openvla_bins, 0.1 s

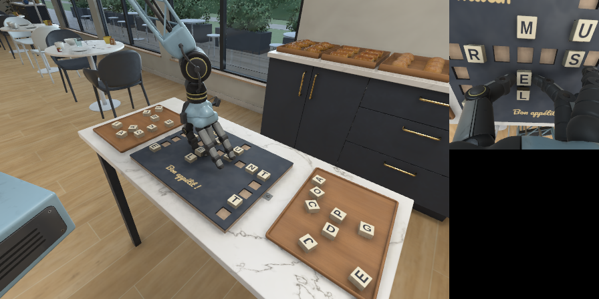R -83 -6 767, -1 81 58, 75 39 -54, 30, tips 0 -28 176, 30 115 165, 0 25 178, -30 119 162. Camera 485, 1 -81 -58

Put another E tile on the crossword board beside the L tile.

128 128 128 128 128 128 66 128 127 128 128 128 128 128 129 128 128 128 128
